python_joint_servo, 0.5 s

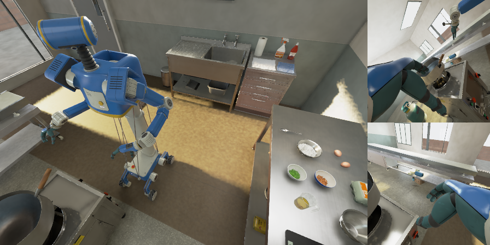R joints -28 12 1 133 -22 -70 96, 389 -380 840, 56 8 -83, 14 -99 0, 60, tips 15 10 124, 21 84 125, 4 84 125. L joints -41 21 15 132 88 -63 -69, 294 226 876, 30 -36 -88, -57 67 -47, 96, tips 15 12 123, 21 -106 124, 4 -106 125. Torso joints 843. Base. Camera 579 788 1724, -61 -27 -75, -38 92 -2
right.servo_j([-0.492, 0.212, 0.010, 2.314, -0.377, -1.225, 1.672])
right.gripper.move(0.060)
right.move_thumb(0.015, 0.010, 0.124)
right.move_index(0.021, 0.084, 0.125)
right.move_middle(0.004, 0.084, 0.125)
left.servo_j([-0.711, 0.366, 0.259, 2.312, 1.541, -1.102, -1.207])
left.gripper.move(0.096)
left.move_thumb(0.015, 0.012, 0.123)
left.move_index(0.021, -0.106, 0.124)
left.move_middle(0.004, -0.106, 0.125)
torso.move(0.843)
base.move(0.000, 0.000, 0.000)

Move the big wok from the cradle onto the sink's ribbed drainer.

right.servo_j([-0.492, 0.223, 0.029, 2.303, -0.351, -1.214, 1.671])
right.move_thumb(0.015, 0.009, 0.124)
right.move_index(0.021, 0.085, 0.125)
left.servo_j([-0.713, 0.361, 0.243, 2.332, 1.514, -1.094, -1.191])
base.move(0.010, 0.125, -0.005)
